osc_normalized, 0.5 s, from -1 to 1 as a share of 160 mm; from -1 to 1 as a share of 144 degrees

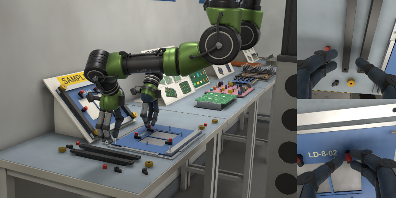R 428 -108 41, 0 0 -100, 0 -100 0, 11, tips 0 -14 146, 12 14 147, -12 13 147. L 398 215 82, 1 0 -100, 1 -100 0, 31, tips 0 24 145, 12 -23 146, -12 -23 146. Base. Camera -227 1228 468, 43 -88 -22, -89 -45 3

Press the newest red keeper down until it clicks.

[0.002, -0.108, 0.045, 0.000, 0.000, 0.000, 0.73, 0.000, 0.000, 0.000, 0.000, -0.011, -0.001, 0.000, 0.000, 0.000, 0.000, 0.000, 0.000, 0.000, 0.000, 0.000, 0.51, 0.000, 0.000, 0.000, 0.000, 0.000, 0.000, 0.000, 0.000, 0.000, 0.000, 0.000, 0.000]
